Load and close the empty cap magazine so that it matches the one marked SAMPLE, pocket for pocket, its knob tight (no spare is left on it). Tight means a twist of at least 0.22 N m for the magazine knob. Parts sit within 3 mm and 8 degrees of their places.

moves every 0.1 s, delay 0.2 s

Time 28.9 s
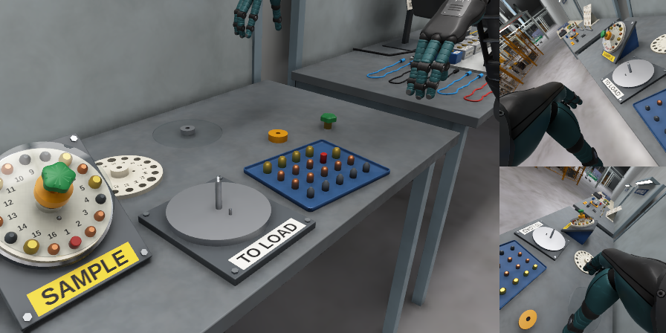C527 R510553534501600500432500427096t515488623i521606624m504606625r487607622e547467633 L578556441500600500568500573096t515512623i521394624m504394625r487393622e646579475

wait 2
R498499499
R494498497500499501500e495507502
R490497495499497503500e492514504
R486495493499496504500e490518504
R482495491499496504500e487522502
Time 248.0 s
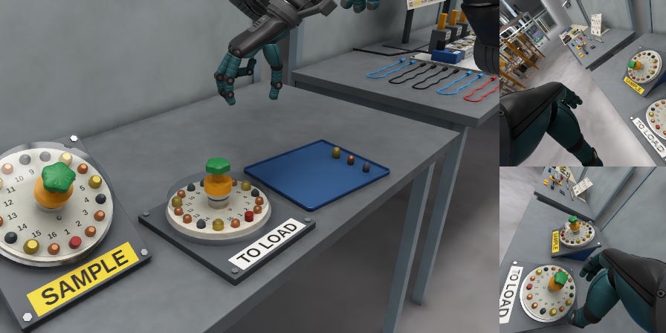C527 R503565448500600499404500471066t515506624i523587626m506587625r490540566e504534543 L540516400500600500568500573096t515512623i521394624m504394625r487393622e607539433

hold
hold
hold
hold
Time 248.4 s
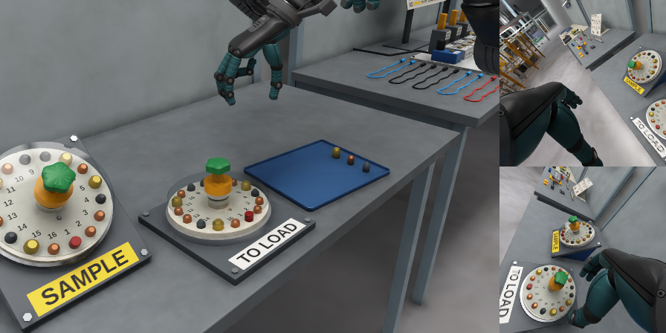C527 R503565448500600499404500471066t515506624i523587626m506587625r490540566e504534543 L540516400500600500568500573096t515512623i521394624m504394625r487393622e607539433

hold
hold
hold
hold
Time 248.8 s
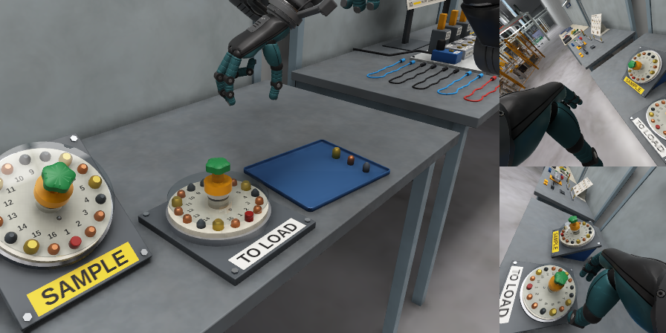C527 R503565448500600499404500471066t515506624i523587626m506587625r490540566e504534543 L540516400500600500568500573096t515512623i521394624m504394625r487393622e607539433

done
